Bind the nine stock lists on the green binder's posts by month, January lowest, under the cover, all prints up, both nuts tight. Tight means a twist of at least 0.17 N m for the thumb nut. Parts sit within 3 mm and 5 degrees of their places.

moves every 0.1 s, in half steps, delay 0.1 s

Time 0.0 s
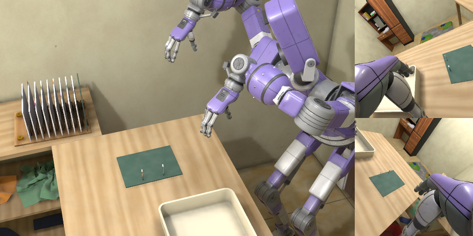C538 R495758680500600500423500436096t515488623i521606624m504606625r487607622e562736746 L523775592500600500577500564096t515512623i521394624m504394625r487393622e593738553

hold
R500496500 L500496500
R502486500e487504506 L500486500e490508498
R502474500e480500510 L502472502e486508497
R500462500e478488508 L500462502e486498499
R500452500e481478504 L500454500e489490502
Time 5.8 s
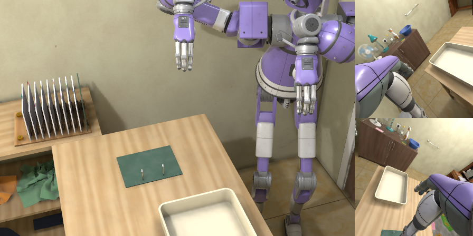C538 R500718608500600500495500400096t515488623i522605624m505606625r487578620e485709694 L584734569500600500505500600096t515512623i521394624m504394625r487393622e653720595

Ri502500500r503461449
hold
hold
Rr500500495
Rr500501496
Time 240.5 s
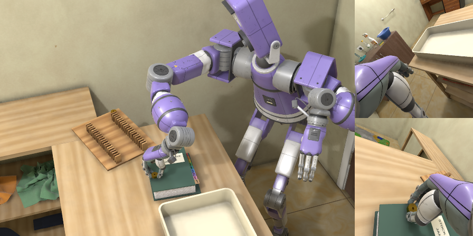C538 R467824583500600500410500543016t516530624i524560626m506562625r490543555e474763644 L592790555500600500532500595096t515512623i521394624m504394625r487393622e667776582

hold
hold
R502500502500494498500t500509497i499495498m500495498
R502498502500490498500t500499500i500499500m500499500
R502498502500486500500i500501500m500501500
R502498500500484500500t500499500i500502500m500502500
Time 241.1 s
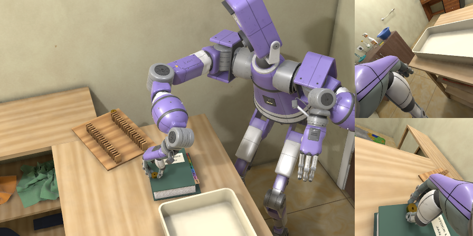C538 R467824583500600500409500541019t516528624i525562626m506562625r490543555e473763645 L592789555500600500532500595096t515512623i521394624m504394625r487393622e667776582

R500498500500476500500t499499500i500502500m500503500
R500498500500460500500t499498500i500502500m500503500
R500500500500434500500t499494500i499508499m500506500r500499504e473480544
R500500500500410498500t500495500i499507499r500499505
R500498500500400498500t500498500m500504500r500499505
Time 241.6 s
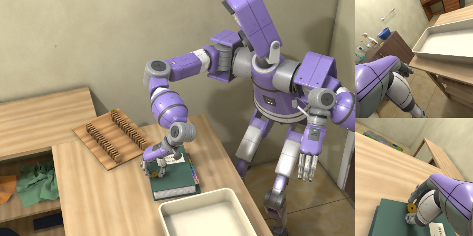C538 R467824583499600500400499502028t515524625i524568626m506567625r490542557e467759654 L592789555500600500532500595096t515512623i521394624m504394625r487393622e668776582

R500500500500398500500i500501500r500499506e463498587
R500500500498394500500r500499505
R500500500498396498500r500499504
R500500500498398498500e480506574 Le500498500
R500500500498400500500r500500501
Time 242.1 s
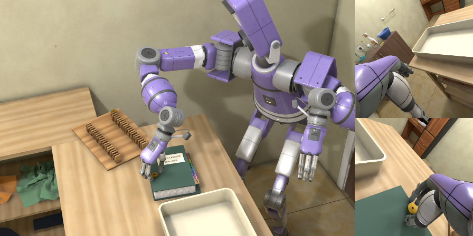C538 R467824583500600501439501420032t516523624i524570625m506570625r490540565e459760675 L592789555500600500532500595096t515512623i521394624m504394625r487393622e668776582

R498498500498410500500r500500501e493498535 Le502500500
R496498499498418500500
R496496497498422500500
R498500498500422500500e498542491
R500500498500424500500e500560480
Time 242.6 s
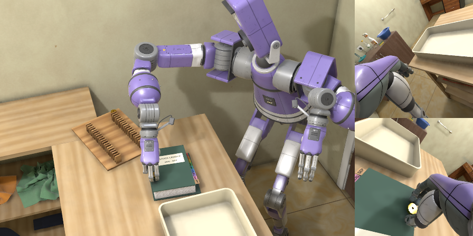C538 R467823583500600500513500401032t516523624i524570625m506570625r490540566e458764679 L592789555500600500532500595096t515512623i521394624m504394625r487393622e668776582

R500502502500418500500
R498500502500408500500
R500502500500408500500
R502504498500420500500
R502504498500440500500t499505500i500495500m500495500
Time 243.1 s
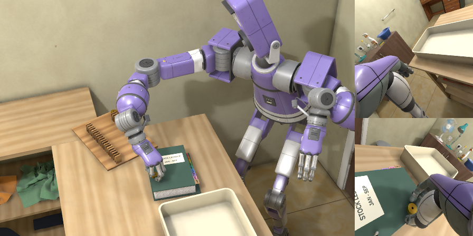C538 R467824583500600500579500438032t516523624i524570625m506570625r490540566e462774665 L592789555500600500532500595096t515512623i521394624m504394625r487393622e668776582

R500500500500458500500
R500500500500476500500t500505500i500495500m500495500
Rt500505500i500495500m500495500
Rt500500499i500495500m501495500
Rt500499500i500495500m501495500
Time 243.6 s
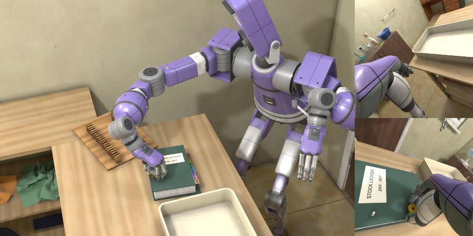C538 R467824583501600500592499461020t515528625i524563625m506563626r490540566e465775658 L592789555500600500532500595096t515512623i521394624m504394625r487393622e668776582

Rt500501500i500499500m500499500
Rt501510498i499498499m500497498r500500499
Rt501518495i499495498m499494497r500500497
Rt502521493i498492497m499491496
R500500500500514500500t501519494r500500497
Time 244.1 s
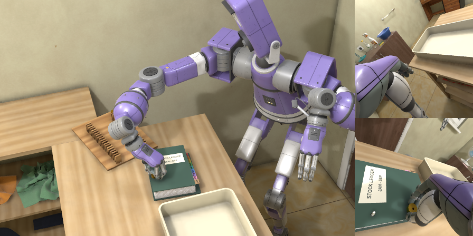C538 R467824583501600500592500461017t516530624i524562625m506562625r490540564e465775658 L592789555500600500532500595096t515512623i521394624m504394625r487393622e668776582

R500500500500538500500i499491497r500500497
R498500500500566502500t500512497i499495499m500493498e473490568
R498500500500590502500r500500497
R498500500500600500500t501514496i499494498m500493497r500501497
R498500500498594498500t501515496i499493498m500491496e485472566
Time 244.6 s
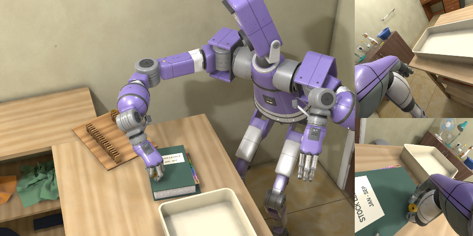C538 R467824583500600501552501415017t515530624i524561625m506562626r490541559e459772675 L592789555500600500532500595096t515512623i521394624m504394625r487393622e668775582

R498500500498586500500t501517494i499492497m500490495r500501497 Le496506497
R500500500498584500500t501518494
R500500502500584500500r500501498
R500500502500586500500
R500500500500594500500
